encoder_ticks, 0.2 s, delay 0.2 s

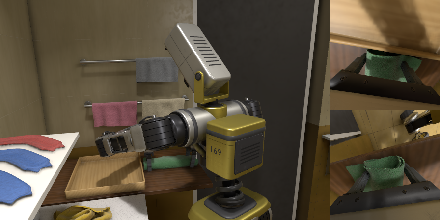R joints 72 54 -93 122 70 -71 5, 365 -160 15, 8 15 -98, -90 43 -1, 94. L joints 68 18 -81 85 68 -89 -50, 461 37 15, 3 -1 -100, 90 -43 3, 94. Torso joints 411. Base. Camera -545 582 571, 82 -53 -23, -55 -83 -3
2868,2660,984,3433,2842,1245,2110,94,2827,2247,1122,3013,2824,1036,1480,94,411,0,0,2048

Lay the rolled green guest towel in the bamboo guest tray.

2864,2661,984,3431,2845,1249,2107,86,2825,2247,1123,3007,2829,1038,1472,86,411,0,0,2048
